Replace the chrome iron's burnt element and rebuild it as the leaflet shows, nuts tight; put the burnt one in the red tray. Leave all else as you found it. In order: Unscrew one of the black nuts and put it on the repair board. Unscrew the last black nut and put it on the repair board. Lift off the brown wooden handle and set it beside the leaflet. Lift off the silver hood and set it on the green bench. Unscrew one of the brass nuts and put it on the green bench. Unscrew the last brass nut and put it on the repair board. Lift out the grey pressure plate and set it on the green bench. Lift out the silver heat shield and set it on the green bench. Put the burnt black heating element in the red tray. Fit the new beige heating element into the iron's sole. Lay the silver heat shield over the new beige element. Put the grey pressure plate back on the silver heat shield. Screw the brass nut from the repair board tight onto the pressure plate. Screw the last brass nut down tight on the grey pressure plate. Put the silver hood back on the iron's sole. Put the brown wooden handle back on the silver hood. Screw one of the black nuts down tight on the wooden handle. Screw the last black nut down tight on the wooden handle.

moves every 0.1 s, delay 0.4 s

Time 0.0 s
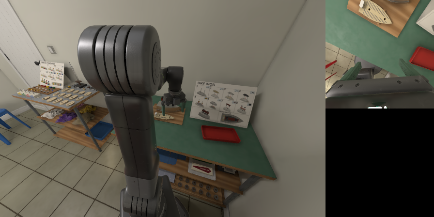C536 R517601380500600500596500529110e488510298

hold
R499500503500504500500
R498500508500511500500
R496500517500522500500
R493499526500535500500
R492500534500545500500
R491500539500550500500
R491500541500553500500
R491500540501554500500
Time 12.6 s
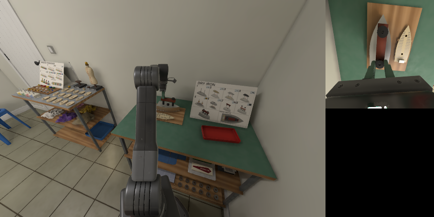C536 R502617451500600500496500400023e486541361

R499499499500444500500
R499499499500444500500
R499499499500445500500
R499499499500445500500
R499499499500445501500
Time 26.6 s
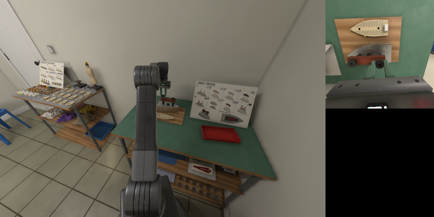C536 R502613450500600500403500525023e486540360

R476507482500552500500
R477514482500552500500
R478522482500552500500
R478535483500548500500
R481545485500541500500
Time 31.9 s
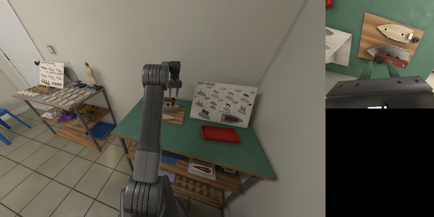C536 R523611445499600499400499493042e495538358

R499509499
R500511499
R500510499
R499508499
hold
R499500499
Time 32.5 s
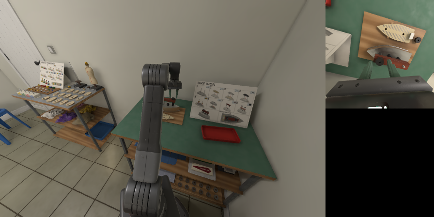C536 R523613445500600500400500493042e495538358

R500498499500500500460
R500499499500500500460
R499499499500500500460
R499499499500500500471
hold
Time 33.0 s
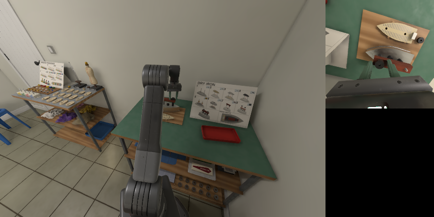C536 R523617445500600500400500493042e495539359

hold
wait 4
R499499499500486500500
R499499499500471500500
R499499499501459500500
R499499499501450500500
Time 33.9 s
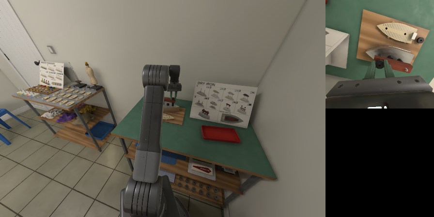C536 R523617445500600500400500493023e495539359

R499499499500446500500
R499499499500446500500
R499499499500446500500
R499499499500445500500
R499499499500445500500
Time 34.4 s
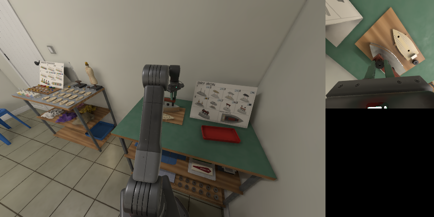C536 R523617445500600500428500431023e495539359

R499499499500445500500
R499499498500446500500
R499499498500446500500
R499499499500445500500
R499499498500445500500
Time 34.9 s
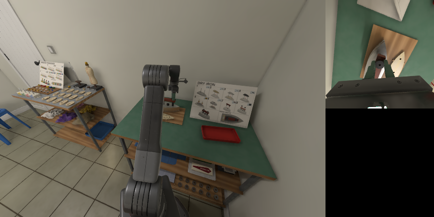C536 R523617445500600500523500403023e495539359

R499499498500445500500
R499499498500445500500
R499499498500446500500
R499499498500446500500
R499499498499445500500
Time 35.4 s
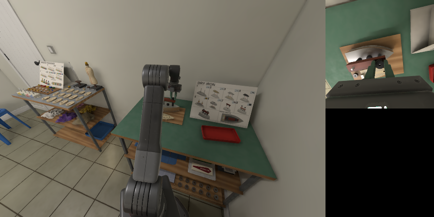C536 R523617445500600500596500471023e495538358

R499499498499445500500
R499499498500446500500
R499499498500446500500
R499499498500445500500
R499499498500445500500
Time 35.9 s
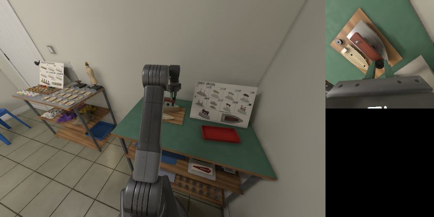C536 R523617445500600500574500568023e495539358

R499499499500446500500
R499499499500446500500
R499499499500445500500
R499499499500447500500
R499499499500455500500
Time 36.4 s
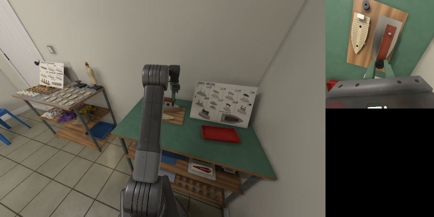C536 R523617445500600500479500598023e495538358

R499499499500465500511
R499499499500480500500
hold
hold
R500499498500503500500
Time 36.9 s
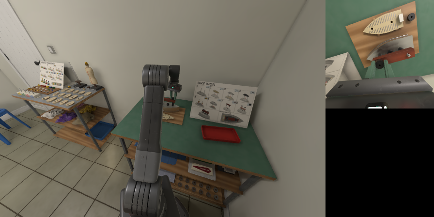C536 R523617445500600500409500541023e495539359

R500499498500514500500
R500498499500528500500
R500498499500541500500
R499499499500551500500
R499499498500555500500
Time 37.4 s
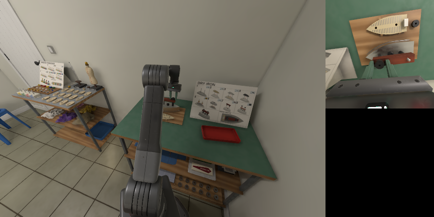C536 R523617445500600500406500535034e495539358

R499499499500555500500
R500499499500555500500
R500499499500555500500
R499499498500555500500
R499499499500555500500
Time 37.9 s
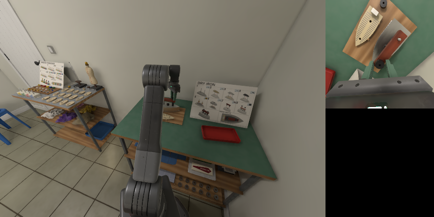C536 R523617445500600500467500594034e495539359

R499499499500555500500
R500499499500555500500
R500499499500555500500
R499499499500556500500
R499499499500556500500
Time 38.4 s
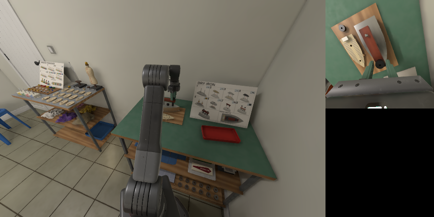C536 R523617445500600500565500576034e495539358

R499499499500555500500
R500499499500555500500
R499499499500555500500
R499499499500555500500
R499499499500555500500
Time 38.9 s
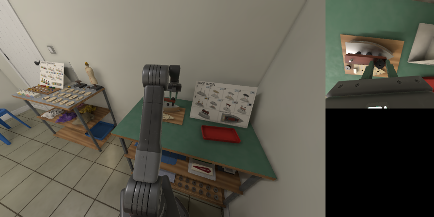C536 R523617445500600500598500481034e495538358

R500499498500555500500
R500499498500554500500
R499499499500546500500
R499499499500535500466
R499499499500519500500
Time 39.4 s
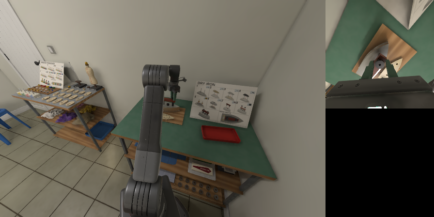C536 R523617445500600500532500405034e495539359

R500498499501506500500
hold
R499499499500500500500
hold
hold
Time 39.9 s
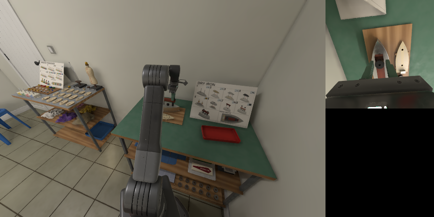C536 R523617445500600500469500405034e495539359

hold
R499499499500486500500
R499499499500470500500
R499499499500458500500
R499499499500450500500
R499499499500446500500
R499499499500445500500
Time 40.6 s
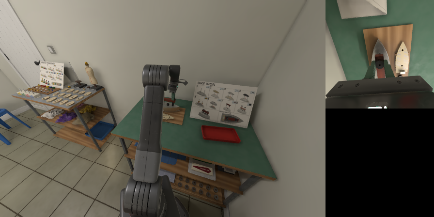C536 R523617445500600500477500403023e495539359

R499499499500445500500
R499499499500445500500
R499499499500444500500
R499499499500444500500
R499499499500445500500
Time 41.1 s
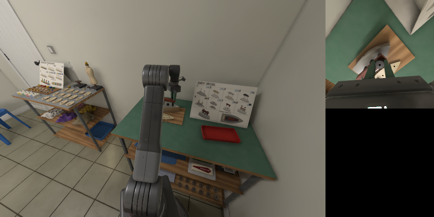C536 R523617445500600500565500424023e495539359

R499499499500445500500
R499499498500445500500
R499499498500445500500
R499499499500444500500
R499499499500444500500
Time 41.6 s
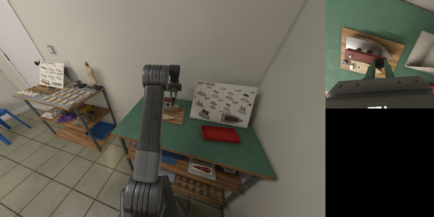C536 R523617445500600500598500518023e495539359

R499499499500445500500
R499499498500445500500
R499499498500445500500
R499499499500445500500
R499499499500445500500
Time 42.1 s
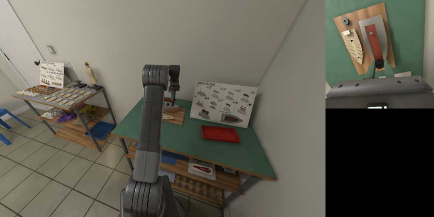C536 R523617445500600500532500595023e495539359

R499499498500446500500
R499499498500454500500
R499499498499465500511
R499499498500480500500
R499499498500493500500
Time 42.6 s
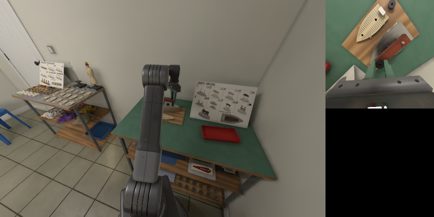C536 R523617445500600500434500575023e495538358

hold
R500499499
hold
R500499499500503500500
R499499499500514500500
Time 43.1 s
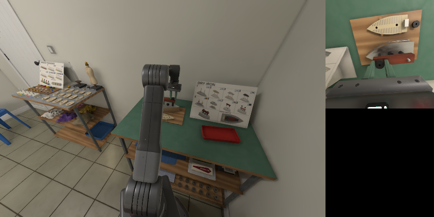C536 R522617445500600500405500530034e495538358

R499499499500528500500
R499499499500542500500
R500499499500551500500
R500499499500554500500
R499499498500555500500
R499499498500555500500
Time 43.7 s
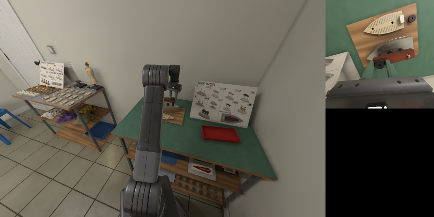C536 R523617445500600500414500551034e495539359

R499498499500555499500
R500498499500555499500
R499499499500555500500
R499499499500555500500
R499499499500555500500
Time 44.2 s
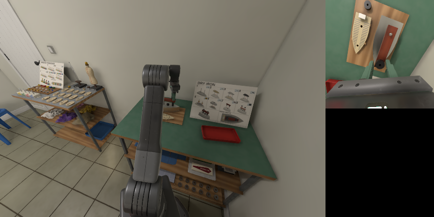C536 R523617445500600500497500600034e495539359

R500499499500556500500
R500499499500556500500
R499499499500555500500
R499499498500555500500
R499499498500555500500
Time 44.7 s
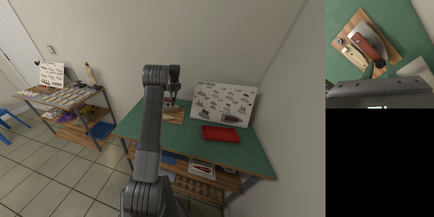C536 R522617445500600500585500552034e495539359

R500499499500555500500
R500499499500555500500
R499499499500555500500
R499499499500555499500
R499499499500554499500
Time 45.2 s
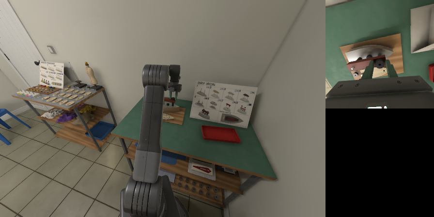C536 R523617445500600500587500451034e495539358

R499499499501546500500
R500499499501535500466
R500499499500520500500
hold
hold
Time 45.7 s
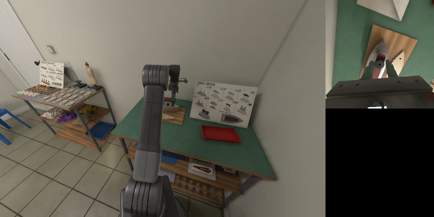C536 R523617445500600500502500400034e495539359

hold
hold
R499499499500486500500
R499499499500470500500
R499499499500458500500
R499499499501450500500
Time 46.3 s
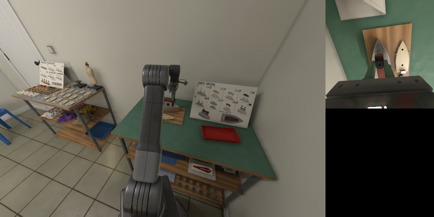C536 R523617445500600500469500405023e495539359

R499499499501446500500
R499499499500445500500
R499499499500444500500
R499499498500444501500
R499499498500445501500
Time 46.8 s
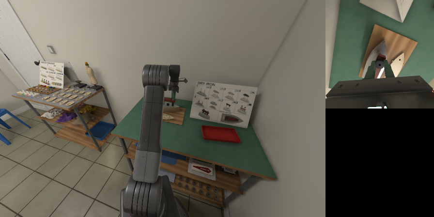C536 R523617445500600500528500404023e495539359

R499499498500445500500
R499499498500445500500
R499499498500445500500
R499499498500445500500
R499499498500444500500
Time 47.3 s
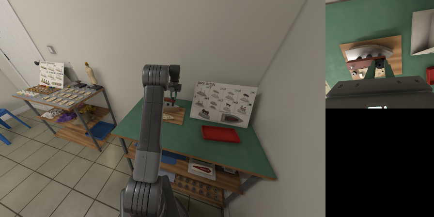C536 R523617445500600500597500477023e495539358

R499499498500444500500
R499499498500445500500
R500499499499445500500
R500499499499445500500
R500499498500445500500
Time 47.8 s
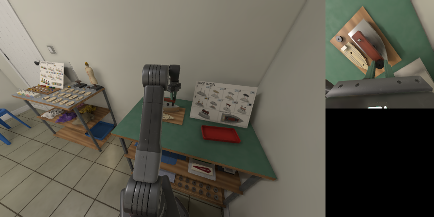C536 R523617445500600500568500573023e495538358

R499499498500445500500
R499499499500445500500
R499499499500446500500
R500499499500454500500
R500499499500465500511
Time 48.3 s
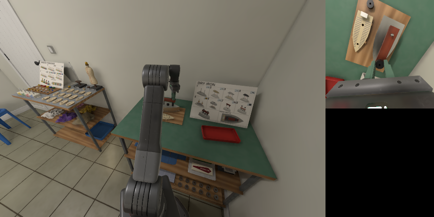C536 R523617445500600500471500596023e495538358

R500499499500480500500
hold
hold
R499499498500502500500
R499499498500514500500
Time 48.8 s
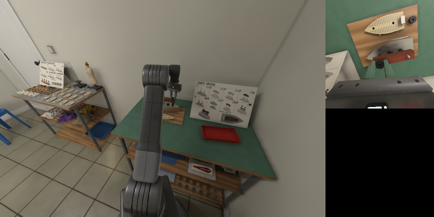C536 R523617445500600500407500537023e495539359

R499498499500529500500
R499498499500542499500
R499499499500551499500
R499499499500555500500
R500499499500556500500
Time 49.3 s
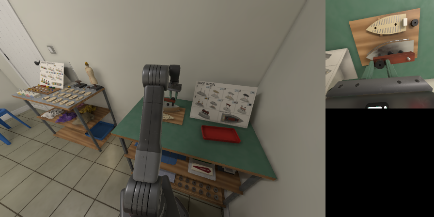C536 R523617445500600500408500539034e495538358

R500499499500556500500
R499499498500556500500
R499499498500556500500
R499499499500556500500
R499499499500556500500
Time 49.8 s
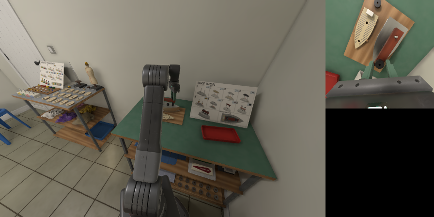C536 R523617445500600500478500597034e495539359

R500499499500556500500
R500499499500556500500
R499499499500556500500
R499499499500556500500
R499499499500556500500
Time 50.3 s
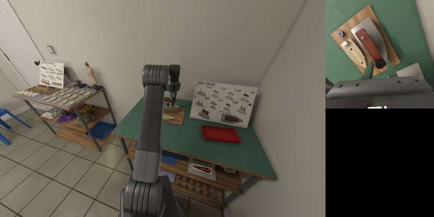C536 R522617445500600500575500567034e495539359

R500499499500556500500
R500499499500555500500
R499499499500547500500
R499499498500535500466
R499499498500520500500
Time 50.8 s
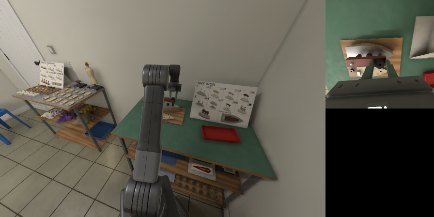C536 R523617445500600500594500467034e495539358

hold
hold
hold
hold
hold
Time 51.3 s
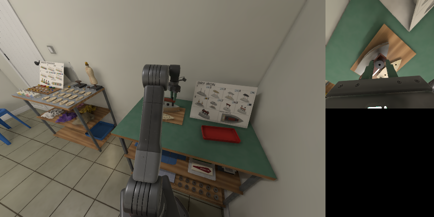C536 R523617445500600500546500411034e495538358

hold
R500499499500486500500
R500499499500470500500
R500499499501457500500
R500499499501449500500
R500499499500445500500
R499499499500444500500
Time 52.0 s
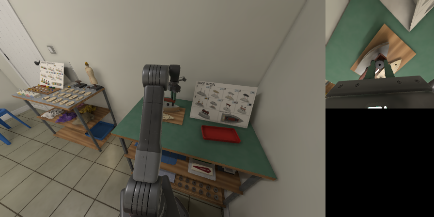C536 R523617445499600500553500415023e495539358

R499499499501444500500
R499499499500444500500
R499499499500444500500
R499499499500444501500
R499499499500444500500
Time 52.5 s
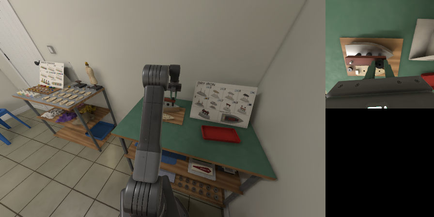C536 R523617445500600500600500493023e495539359

R499499499500444500500
R499499499500444501500
R499499499500444501500
R499499499500444500500
R499499498500444500500
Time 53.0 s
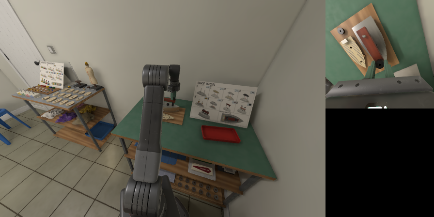C536 R523617445500600500554500584023e495539359

R499499498500444500500
R499499498500445500500
R499499498499453500500
R499498498499464500500
R499497499500480500500
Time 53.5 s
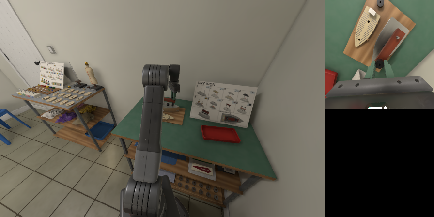C536 R523617445500600500453500588023e495538358

R499496498
R499497498500499500500
R500498499
hold
hold
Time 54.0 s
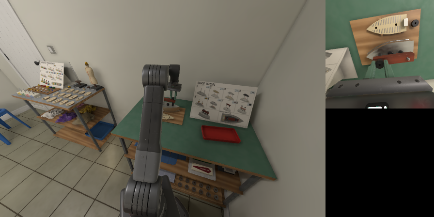C536 R523616445501600500405501532023e495538358

R500493497500505500500
R502487495500512500500
R506484490500529500500
R510487487500545500500
R512492485500553500500
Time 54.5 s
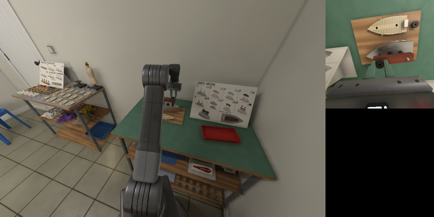C536 R523616445501600500405501531023e495538358

R512496484500555500500
R511500484500555500500
R512503484500555499500
R512510484500556499500
R511517484500555500500
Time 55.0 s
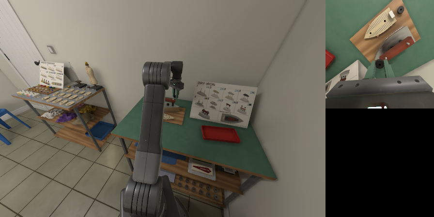C536 R527610440500600500441500581023e497535354

R511530484500553500500
R511543486500549500500
R507552490500536500500
R504552493500522500500
R501542496500510500500
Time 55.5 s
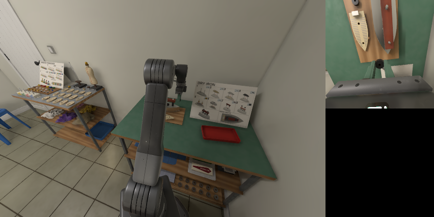C536 R534614432500600500541500591023e499531349

R500528498
R499518498
R499511498
R500505499
hold
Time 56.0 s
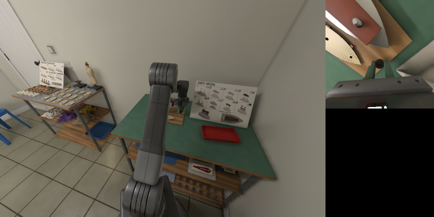C536 R537640428499600499585501553023e503536355

R500500499500501500500
hold
hold
R499500499500500500516
hold
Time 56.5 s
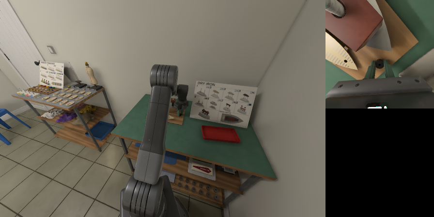C536 R537646428499600500585501553023e504538357

hold
hold
hold
hold
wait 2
R500491499
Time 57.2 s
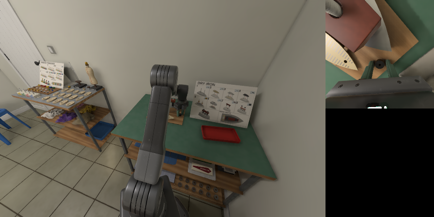C536 R537646428499600499585501553039e504538357

R500481500
R499466500500502499500
R497453501500505499500
R493443503500515500500
R490442507500527500500
R485452511500540500500
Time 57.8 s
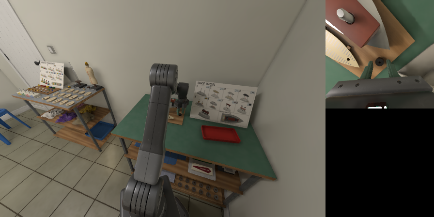C536 R538641428499600499585501552039e503537355

R481464514500550500507
R479477516500554500500
R480487515500555500500
R480495515500555500500
R480498515501556500500
